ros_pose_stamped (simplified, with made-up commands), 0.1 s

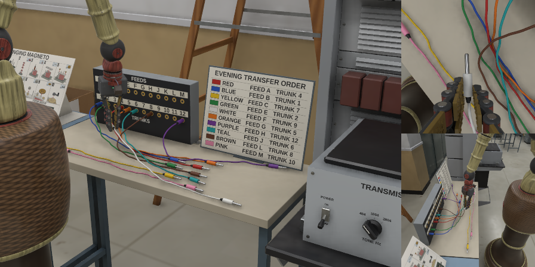R 515 106 131, 3 14 -99, 90 -43 -3, 13. Base. Camera -649 -1320 803, 70 61 -36, 65 -76 -1
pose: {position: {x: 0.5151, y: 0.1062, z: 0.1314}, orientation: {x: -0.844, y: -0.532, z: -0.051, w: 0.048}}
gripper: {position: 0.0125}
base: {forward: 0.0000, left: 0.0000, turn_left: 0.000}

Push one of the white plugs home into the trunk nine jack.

pose: {position: {x: 0.5495, y: 0.1065, z: 0.1392}, orientation: {x: -0.906, y: -0.418, z: -0.059, w: 0.035}}
gripper: {position: 0.0000}
